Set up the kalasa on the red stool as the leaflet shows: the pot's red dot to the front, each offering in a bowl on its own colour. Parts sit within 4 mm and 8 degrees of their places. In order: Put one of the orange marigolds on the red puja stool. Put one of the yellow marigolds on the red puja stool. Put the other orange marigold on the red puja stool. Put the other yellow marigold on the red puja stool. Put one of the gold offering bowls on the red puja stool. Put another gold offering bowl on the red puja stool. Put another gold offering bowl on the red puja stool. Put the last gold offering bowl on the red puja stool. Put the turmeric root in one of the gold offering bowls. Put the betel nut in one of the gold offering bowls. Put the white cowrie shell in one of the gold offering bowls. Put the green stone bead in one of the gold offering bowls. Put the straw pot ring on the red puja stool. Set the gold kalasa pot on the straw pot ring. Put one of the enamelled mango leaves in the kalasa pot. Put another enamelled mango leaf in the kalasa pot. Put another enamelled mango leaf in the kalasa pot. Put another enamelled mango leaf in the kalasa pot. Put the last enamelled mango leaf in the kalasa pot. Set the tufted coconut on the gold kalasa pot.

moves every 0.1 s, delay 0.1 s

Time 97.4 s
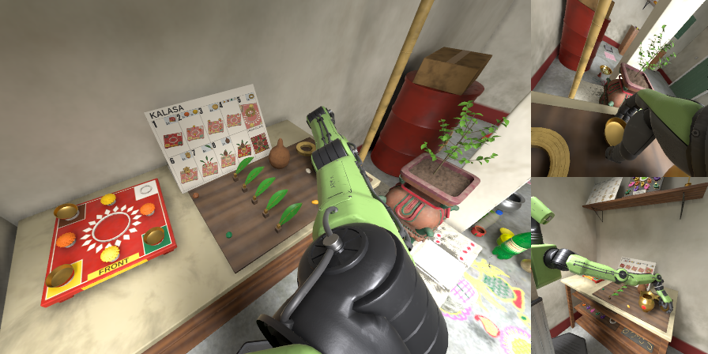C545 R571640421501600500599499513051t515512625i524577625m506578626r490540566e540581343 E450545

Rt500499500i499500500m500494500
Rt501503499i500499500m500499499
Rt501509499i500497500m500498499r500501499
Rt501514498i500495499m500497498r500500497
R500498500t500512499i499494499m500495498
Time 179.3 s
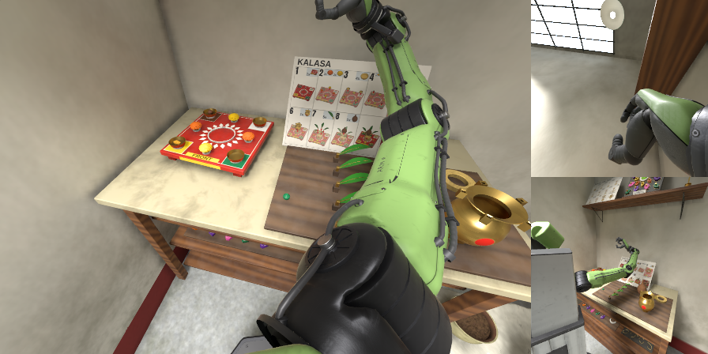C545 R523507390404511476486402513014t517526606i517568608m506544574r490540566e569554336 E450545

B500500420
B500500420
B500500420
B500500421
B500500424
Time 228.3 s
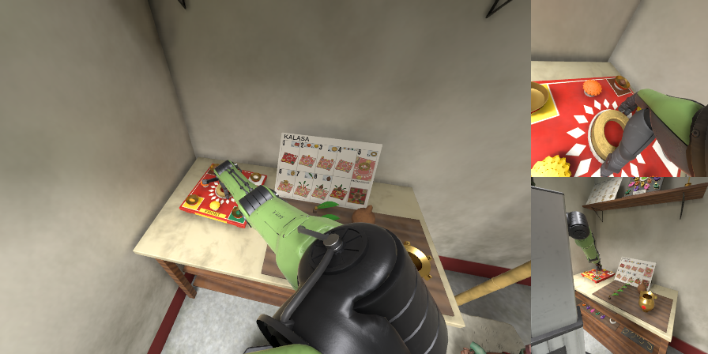C545 R453678411500600500476500597096t515490624i524604625m506605625r490542558e496605327 E450545

Ri499500500r500499505
Rr500500503
Rr500500502
hold
hold
R500497500
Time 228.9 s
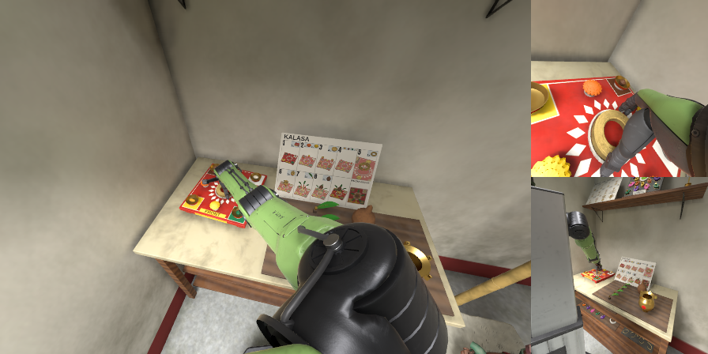C545 R453678411500600500476500597096t515490624i523603625m506604625r490540566e496605327 E450545

R500493500500500499500
R500486500
R502481500502501500500t501498499i500502499m500502500
R512478504507503503500
R524478508512506508500
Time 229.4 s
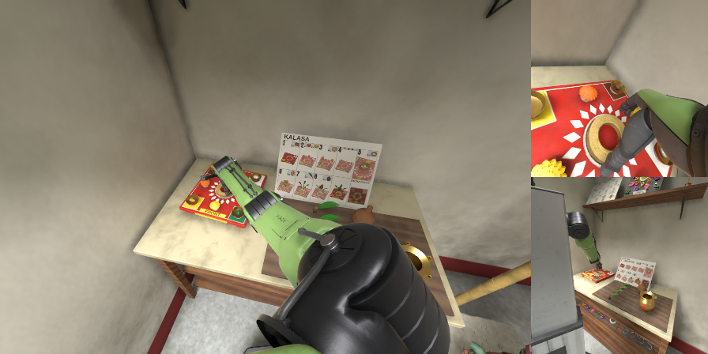C545 R454671411500600503477497597096t515490623i523604625m506605625r490540566e499608326 E450545

R531482507518506515500t500499500
R533485504521502522500
R533486497520497525500
R534485492517493526500
R534485487512489525500
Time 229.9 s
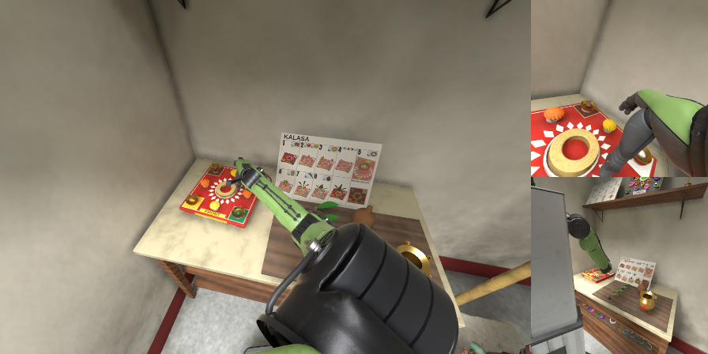C545 R470661414467588535489459591096t515488623i523605624m506606625r490540566e530620317 E450545

R533485483507486524500
R534484478501484523500
R534484476496482521500
R532483474492481518500
R530484475489482515500
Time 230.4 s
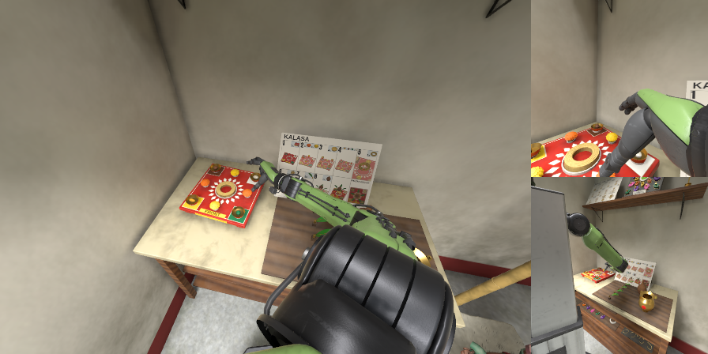C545 R486651403426563523484450585096t515488623i523605624m506606625r490540566e561611314 E450545

R523488480490486510500
R514492487493491506500
R507495494497495503500
R502498498499498501500
hold
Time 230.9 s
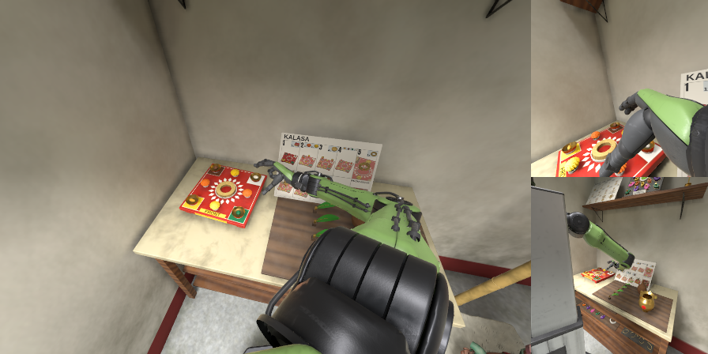C545 R495646394416554501474458587096t515488623i523605624m506606625r490540566e572601316 E450545

R500500500
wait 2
B500500505
B500500517
B500500534
R498500499 B500500549
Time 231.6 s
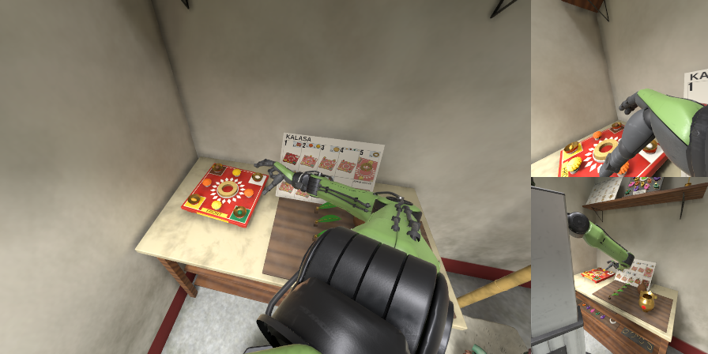C545 R495646394416554501474458587096t515488623i523605624m506606625r490540566e571600316 E450545

R497500499 B500500560
B500500564
B500500562
B500500556
B500500544
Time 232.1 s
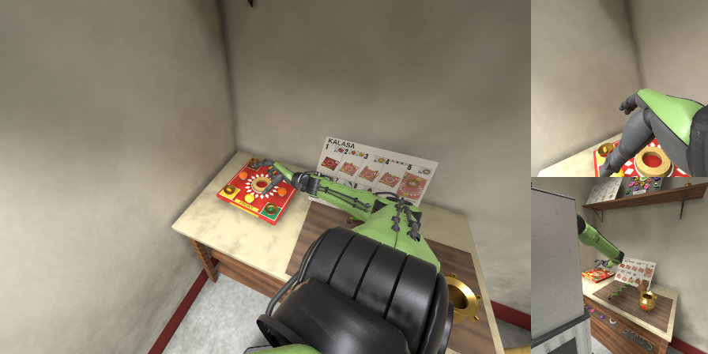C545 R494646394416554501474458587096t515488623i523605624m506606625r490540566e572601316 E450545

B500500528
B499500510
R502500501 B491500500
B478500498
B464500499
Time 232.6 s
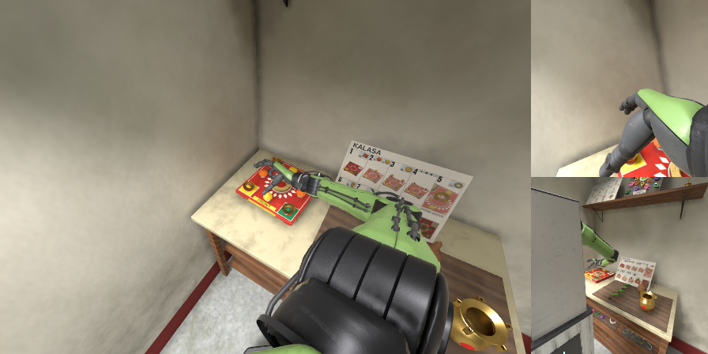C545 R495646394416554501474458587096t515488623i523605624m506606625r490540566e573600315 E450545

R503497497 B453500500
B445500500
B442500500
B442500500
B448500500
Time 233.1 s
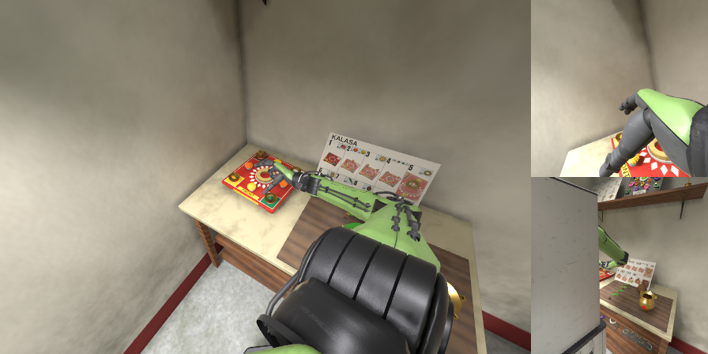C545 R495646394416554501474458587096t515488623i523605624m506606625r490540566e572600316 E450545

B455500500
B467500500
B480500500
B493500499
B500500492
